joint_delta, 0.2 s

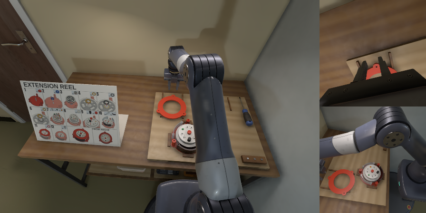R joints -12 64 45 0 71 12, 672 128 873, 0 0 -100, 0 -100 0, 34. Torso joints 491. Base. Camera 17 159 1511, 62 4 -78, 7 -100 0

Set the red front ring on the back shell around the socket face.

R500492512500496508500 B500500500
